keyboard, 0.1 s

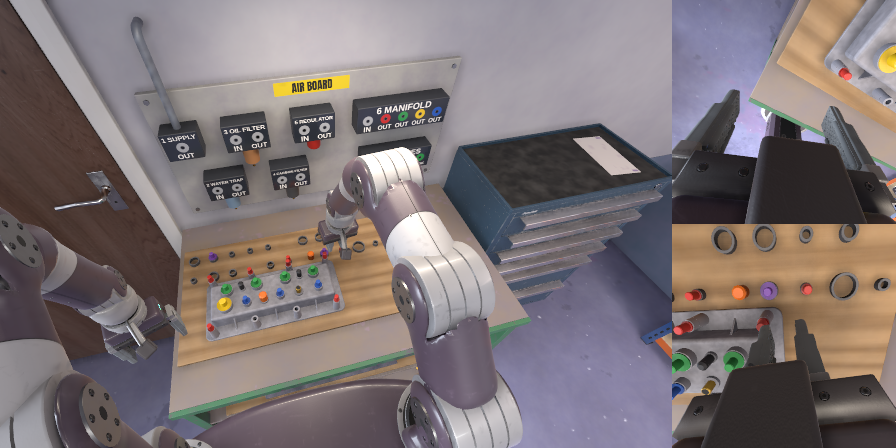R -2 736 548, -8 98 21, 93 0 37, 25. L -382 682 249, 0 100 0, 83 0 56, 94. Base. Camera 850, 0 76 65, 100 0 0

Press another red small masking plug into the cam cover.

R> d6 f12 w13
